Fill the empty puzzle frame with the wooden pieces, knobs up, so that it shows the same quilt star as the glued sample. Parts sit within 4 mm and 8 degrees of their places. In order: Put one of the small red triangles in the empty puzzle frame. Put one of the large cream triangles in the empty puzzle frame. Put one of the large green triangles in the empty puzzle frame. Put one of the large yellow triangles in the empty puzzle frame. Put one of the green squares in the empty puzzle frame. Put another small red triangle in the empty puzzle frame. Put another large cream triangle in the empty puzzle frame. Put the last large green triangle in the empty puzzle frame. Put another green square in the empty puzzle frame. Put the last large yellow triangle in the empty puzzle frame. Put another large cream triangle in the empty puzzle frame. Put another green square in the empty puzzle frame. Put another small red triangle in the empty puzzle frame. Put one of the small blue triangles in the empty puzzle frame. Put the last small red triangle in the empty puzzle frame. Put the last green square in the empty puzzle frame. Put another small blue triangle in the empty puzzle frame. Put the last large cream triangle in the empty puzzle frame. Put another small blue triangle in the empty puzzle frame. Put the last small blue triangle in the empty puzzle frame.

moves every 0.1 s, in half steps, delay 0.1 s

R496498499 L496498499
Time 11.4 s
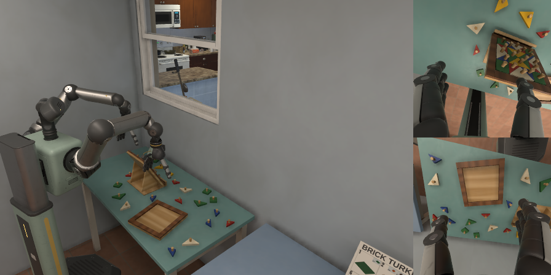C524 R437698584499600500418499557126t500425645i523574647m500574647r477574647e393616522 L375703691500600500582500443126t500576645i523426647m500426647r477426647e298622684

Li500498499r500498499
Li500490495r500490495
Li500486493r500486493
Li500480489r500480489
Li500485491r500485491
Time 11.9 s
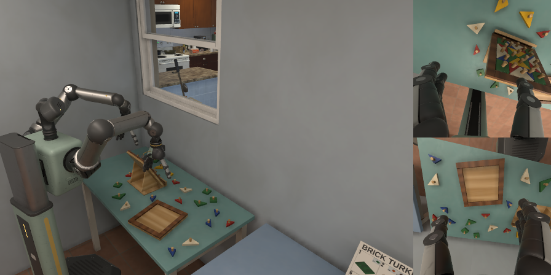C524 R437698584499600500418499557126t500425645i523574647m500574647r477574647e393616522 L375703691500600500582500443126t500576645i523416642m500426647r477416642e298621684

Li500487491r500487491
Li500491493r500491493
hold
Li500497497r500497497
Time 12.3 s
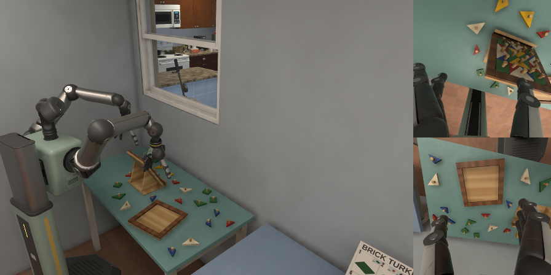C524 R437698584499600500418499557126t500425645i523574647m500574647r477574647e393616522 L375703691500600500582500443126t500576645i523399631m500426647r477399631e298621684

Ri500503499r500503499
Ri500511495r500511495 Li500499499r500499499
Ri500517491r500517491 Li500498498r500498498
Ri500521487r500521487
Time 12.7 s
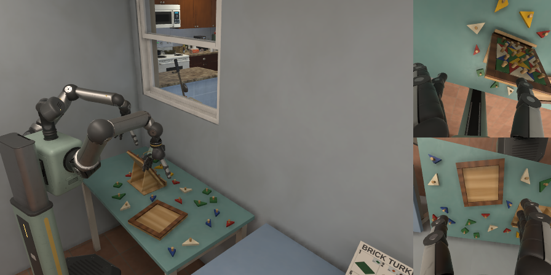C524 R437698584499600500418499557126t500425645i523580644m500574647r477580644e393616522 L375703691500600500582500443126t500576645i523400632m500426647r477400632e298622684

Ri500517489r500517489 Li500497497r500497497
Ri500511492r500511492
Ri500508494r500508494 Li500496496r500496496
hold
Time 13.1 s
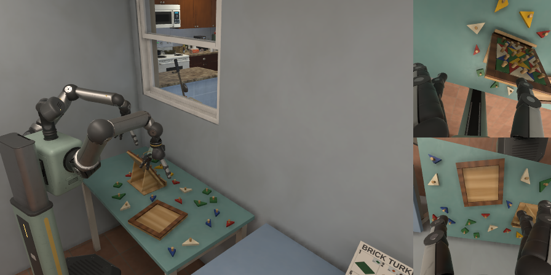C524 R437698584499600500418499557126t500424645i523598633m500574647r477598633e393616522 L375703691500600500582500443126t500576645i523400632m500426647r477400632e298622684

hold
R498494499 L498496499
R498486499e503488503 L498488499e504490499
R496476499e503476503 L496476499e502478501
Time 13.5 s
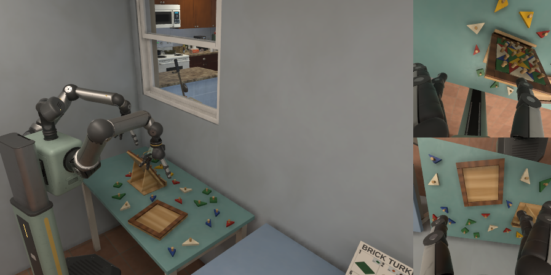C524 R437697584499600500418499557126t500424645i523603629m500574647r477603629e393616522 L375703691500600500582500443126t500576645i523400631m500426647r477400631e298621684

R496466499e504466501 L496466499e502468501
R496456499e503460503 L496458499e502462499
R496448499e501454504 L496448499e504456495
R498446499e498452506 L496446499e504454495
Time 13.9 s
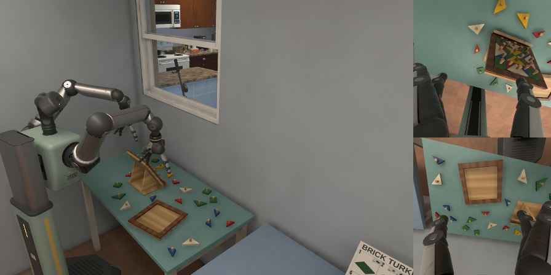C524 R437691584499600500418499557126t500424645i523603629m500574647r477603629e393609522 L375696691500600500582500443126t500576645i523400631m500426647r477400631e298614684

R498450499e501454504 L498450499e504456495
R498454499e503458503 L498454501e505458497
R496456499e503458503 L498456499e504460499
R496456499e501458502 L496456499e502460501
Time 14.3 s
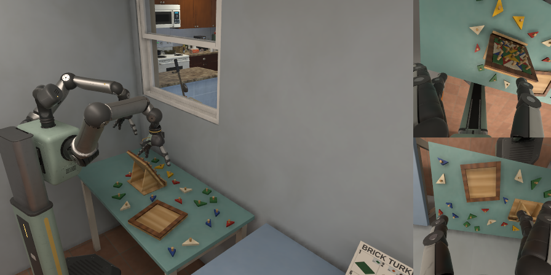C524 R437679584499600500417499556126t500424645i523603629m500574647r477603629e393599523 L375684691500600500582500443126t500576645i523400631m500426647r477400631e298604683

R496460499e503460503 L496460499e502462501
R498458499e503460503 L496458499e502460499
R496458499e503460503 L496460499e504462499
R496456499e503458503 L496458499e504460499
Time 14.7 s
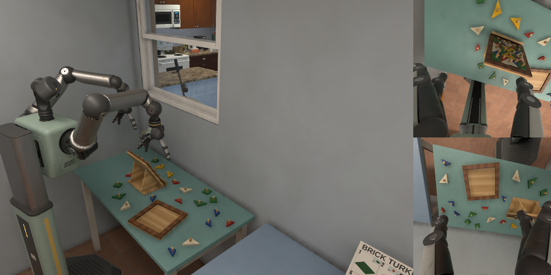C524 R437671584499600500418499557126t500424645i523603629m500574647r477603629e393590523 L375676691500600500582500443126t500576645i523400631m500426647r477400631e298595683

R496458499e503458503 L496458499e504460499
R498456501e503458503 L496456499e504460499
R496456499e503458503 L496456499e504460499
R496456499e503458503 L498456501e504460499
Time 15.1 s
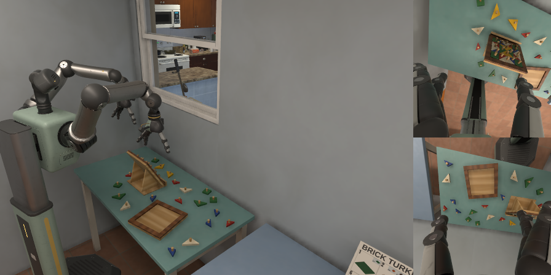C524 R437662584499600500418499557126t500424645i523603629m500574647r477603629e393581523 L375667691500600500582500443126t500576645i523400631m500426647r477400631e298586683

R496458499e503460503 L498458501e504462499
R498458499e503460503 L496460499e504462499
R496466499e508464502 L496468499e503464503
R496478499e510472501 L496478499e503472505
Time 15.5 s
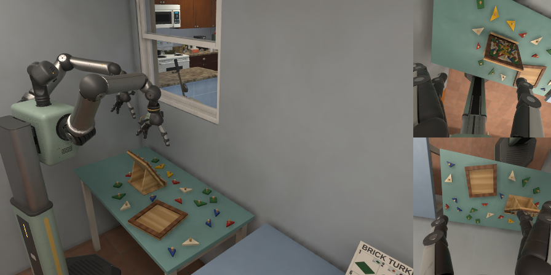C524 R437652584499600500418499557126t500424645i523603629m500574647r477603629e393572523 L375657691500600500582500443126t500576645i523400631m500426647r477400631e298577683

R496488501 L496488499
hold
L496498499
hold
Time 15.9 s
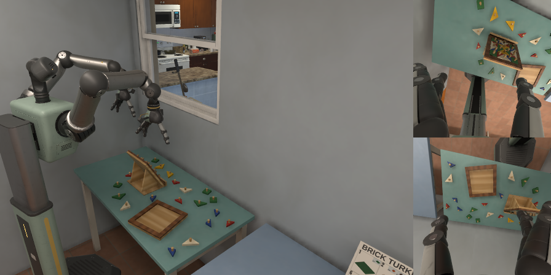C524 R437650584499600500417499557126t500424645i523603629m500574647r477603629e394568522 L375655691500600500582500443126t500576645i523400631m500426647r477400631e298573684

hold
B500499499
B501494496
B503485491
B504476486
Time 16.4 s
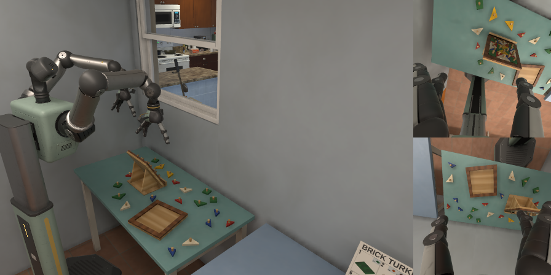C524 R437649583499600500418500557126t500424645i523603629m500574647r477603629e394568521 L376654690500600500582500443126t500576645i523400631m500426647r477400631e300573683

B505467480
B506459475
B507453472
B507448468
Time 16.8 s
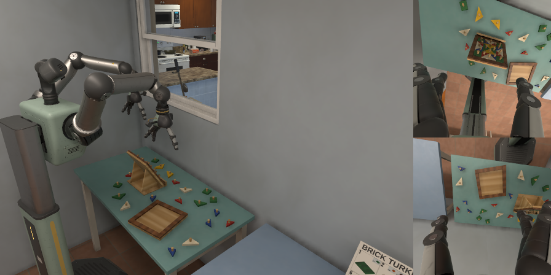C524 R449649569499600500421500562126t500424645i523603629m500574647r477603629e403568510 L394655680500600500578500438126t500576645i523400631m500426647r477400631e318573677

B508445466
B508442464
B508441464
B508442465
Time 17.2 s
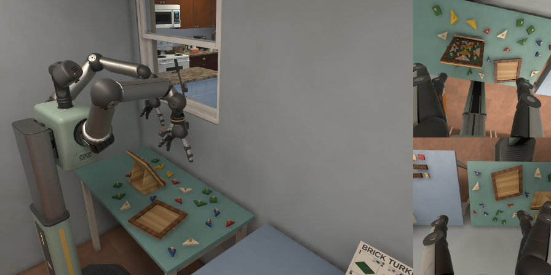C524 R471649537499600500429499570126t500424645i523603629m500574647r477603629e416568487 L430655654500600500571500429126t500576645i523400631m500426647r477400631e349573662

B508445466
B507448468
B506454471
B506461475
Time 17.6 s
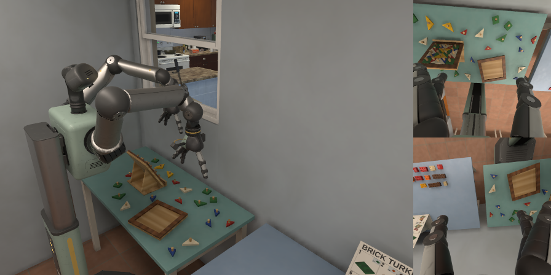C524 R487650508499600500437499577126t500424645i523603629m500574647r477603629e426568464 L457655628500600500563500422126t500576645i523400631m500426647r477400631e378573645

B505468480
R494496504 B504476486
B503485491
hold
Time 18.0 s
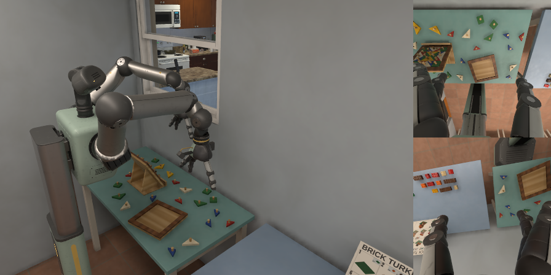C524 R494650492499600501441499580126t500424645i523603629m500574647r477603629e432568449 L470655614500600500559500419126t500576645i523400631m500426647r477400631e395573633

hold
hold
hold
hold
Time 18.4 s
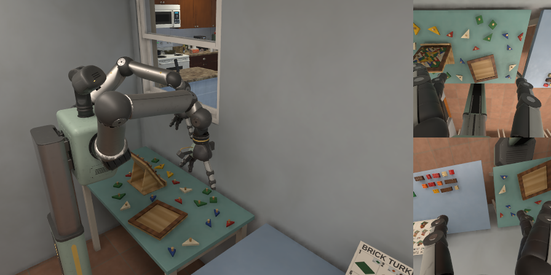C524 R494649492499600500441499581126t500424645i523603629m500574647r477603629e432568448 L471654613500600500558500419126t500576645i523400631m500426647r477400631e397573632

hold
hold
hold
hold
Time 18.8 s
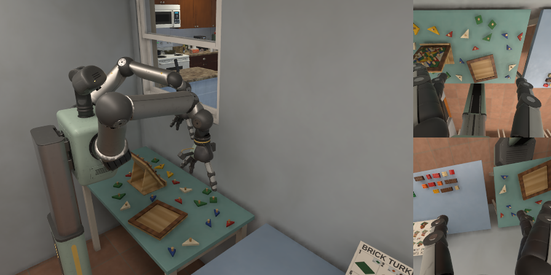C524 R494650491499600501441499581126t500424645i523603629m500574647r477603629e433568448 L472655612500600500558500419126t500576645i523400631m500426647r477400631e397573631

R496508500500504500500t500502500m500499500 L490498505t500498500i500498498m500502500r500498498
R499524492500508500500t500505500m500495500 L484498507t500495500m500505500
R506554477500520500500t500508500m500492500 L467498520498498502500t500492500m500508500
R512580465500534498500t500510500m500490500 L448498538498496504500t500490500i500497497m500510500r500497497e464486531
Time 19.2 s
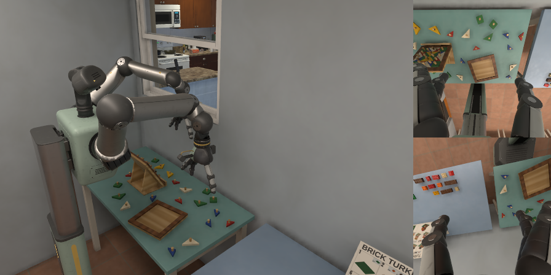C524 R495654490499600500445499584125t500428645i523603629m500570647r477603629e434569446 L470655614500600500558500419125t500572645i523401632m500430647r477401632e396573633

R515596455500546498500t500510500m500490500 L434500559498494506500t500490500m500510500e448480538
R514598449498550498500t500509500m500489500 L423504574496490506500t500491500m500511500e443488550
R511594457498544498500t500507499m500489499 L422524584496486506500t500493500m500511500
R510586469498534498500t500506499m500489499 L426548589496484506500t500494500m500511500
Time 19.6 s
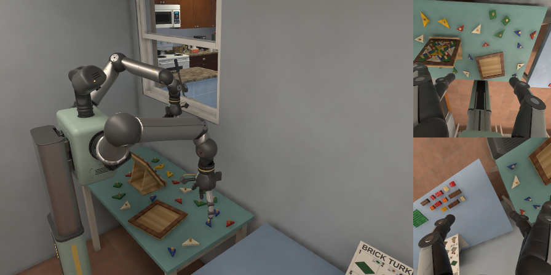C524 R499675480499600500476499597101t500439646i523603629m500557647r477603629e440580439 L455656627496600498564501423101t500561646i523401632m500443647r477401632e385570643

R507560481498520498500t500506500m500490500 L430566593496482506500t500494499m500511499
R501532492500508498500t500507500m500489500 L432578593496482506500t500493499m500511500
R496512496t500508500m500489500 L430586595496480506500t500492499m500511500
R494502498t500509500m500488500 L432584595496478506500t500492499m500512500
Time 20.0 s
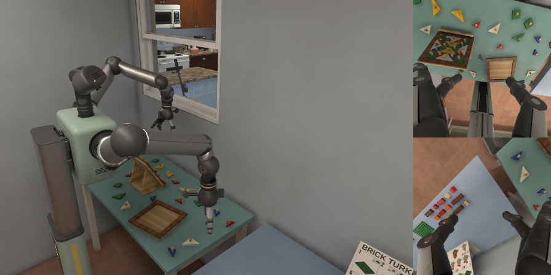C524 R501687476500600500490500599081t500446645i523603629m500544646r477603629e444587436 L441671648492599494573502432081t500554645i523401632m500456647r477401632e374577659

R496498500t500509500m500488500 L432586595496476506500t500491500m500512500
Rt500509500m500488500 L437586597496474504500t500491500m500512500
Rt500509500m500488500 L439584596496472504500t500491500m500512500e463568551
Rt500509500m500488500 L435586597496472504500t500491500m500512500e459582551
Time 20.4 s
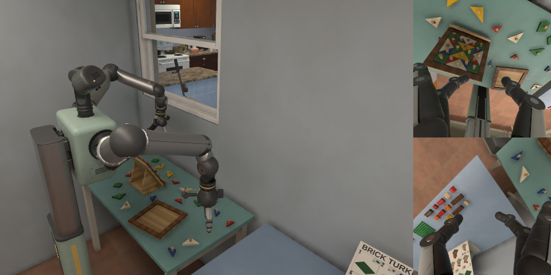C524 R500687476500600500489500599058t500455645i523603629m500531647r477603629e444588436 L427690669490599488585503447058t500545645i523401632m500470647r477401632e365589671

Rt500509500m500495500 L432584593496472504500t500490500m500505500e461574541
Rt500510500m500495500 L430586595496468504500t500489500m500505500e462576535
Rt500511500m500497500 L430584589496466502500t500488500e466572528
Rt500512499 L424586587494464504500t500488500e469570522
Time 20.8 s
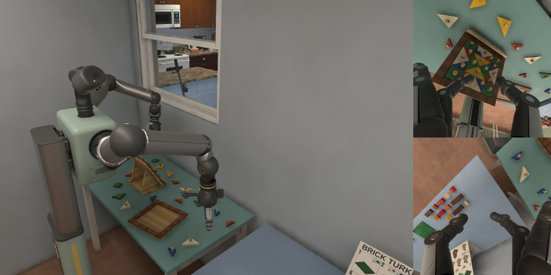C524 R500687476500600500489500599040t500465645i523603629m500522647r477603629e443588436 L413710690490598482595504468039t500534645i523401632m500478647r477401632e356606681

Rm500499500 L419582582494462502500t500494500e467572518
Rt500507498i500498501m500488497r500498501 L415582570494458502500t500494498i500498498m500512496r500498498e461574515
Rt500501500i500499500m500499500r500499500 L401586553492452503500t500499500i500496497m500501500r500496497e445574514
Rt500503500 L392586530490452501500t500496500e432566507
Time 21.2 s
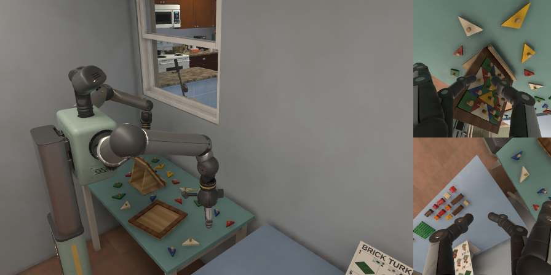C524 R500687476500600500489500599023t500475644i523601630m500516645r477601630e443588436 L395729707494596473600506499023t500525644i523402633m500485645r477402633e348622685

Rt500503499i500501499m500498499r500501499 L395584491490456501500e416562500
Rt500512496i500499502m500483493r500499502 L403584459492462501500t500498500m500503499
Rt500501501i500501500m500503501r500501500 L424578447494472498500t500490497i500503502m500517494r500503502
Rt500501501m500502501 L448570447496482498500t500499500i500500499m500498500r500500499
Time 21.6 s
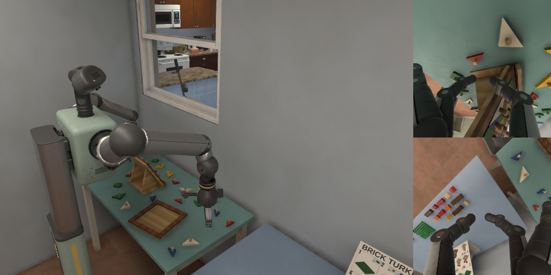C524 R500687477500600500489500599017t500478643i523602629m500512644r477602629e444588436 L375746705502594466596508527024t500523645i523398629m500482646r477398629e330635685

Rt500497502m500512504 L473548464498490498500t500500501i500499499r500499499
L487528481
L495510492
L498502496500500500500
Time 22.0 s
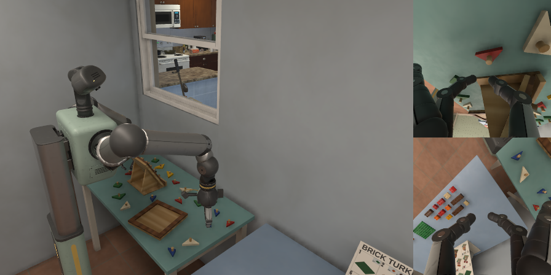C524 R500687476500600500489500599023t500479645i523603629m500519646r477603629e444588436 L367758697506593464593508535023t500521645i523397629m500481646r477397629e322640684

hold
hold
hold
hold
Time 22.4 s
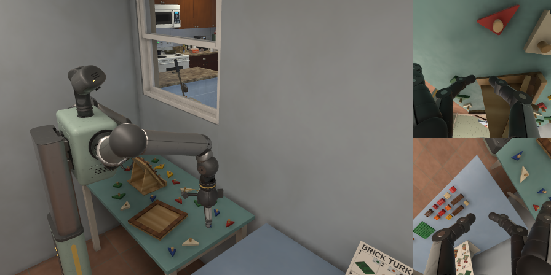C524 R500687476500600500489500599024t500479645i523603629m500520647r477603629e444588436 L367758697506593464593508536024t500522645i523397629m500480646r477397629e322640684

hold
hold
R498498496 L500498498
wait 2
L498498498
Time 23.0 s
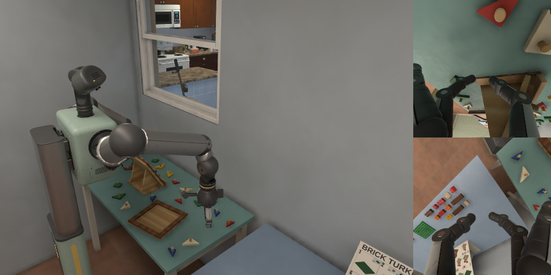C524 R500687476500600500489500599024t500479645i523603629m500520647r477603629e444588436 L367758697506593464593508536024t500522645i523397629m500480646r477397629e322640684

hold
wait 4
L500488498
L498478500
L498476504502500500500
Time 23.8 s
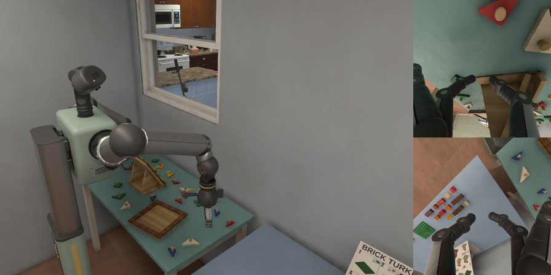C524 R500687476500600500489500599024t500479645i523603629m500520647r477603629e444588436 L367756697506593464593508535024t500522645i523397629m500480646r477397629e321640683

L495482512506500504500
L487488541519498509500
R498498498 L481496568531498512500
L476506582537500513500
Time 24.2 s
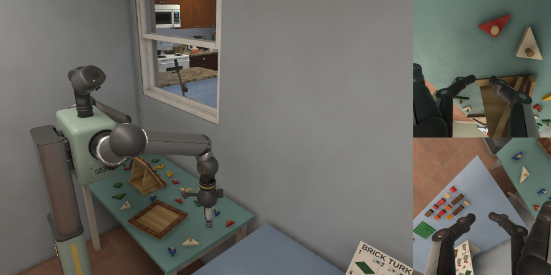C524 R500687476500600500489500599024t500479645i523603629m500520647r477603629e444588436 L366753702503596471593508537024t500522645i523397629m500480646r477397629e320638683

L476512582535500516500
L482516557527498512500
L490518531517500507500
R498500498 L495512510
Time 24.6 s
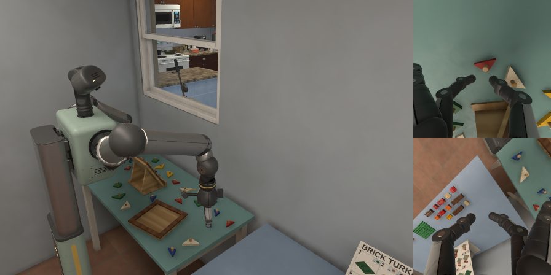C524 R500687476500600500489500599024t500479645i523603629m500520647r477603629e443587436 L361756719493600495592508540024t500522645i523397629m500480646r477397629e322638684

L498504500502500500500
hold
hold
hold
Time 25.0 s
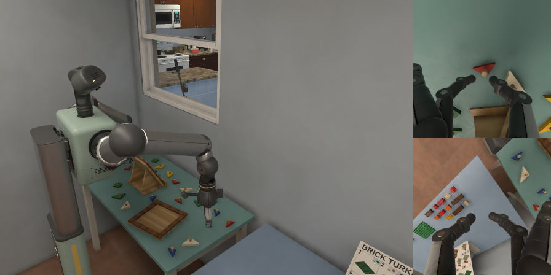C524 R500687476500600500489500599024t500479645i523603629m500520647r477603629e443587436 L361757720493600497592508539024t500522645i523397629m500480646r477397629e322639684

hold
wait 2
L500510498
L502524498
L502532498
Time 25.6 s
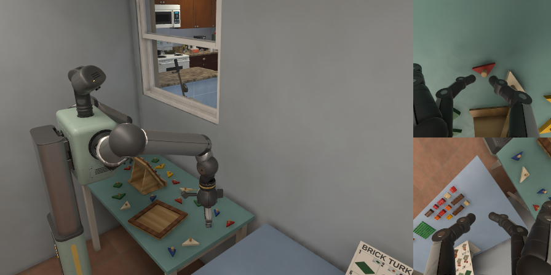C524 R500687476500600500489500599024t500479645i523603629m500520647r477603629e443587436 L361759720493600497592508539024t500522645i523397629m500480646r477397629e323639684

L500532498
L498522498
L498510500
L498502498
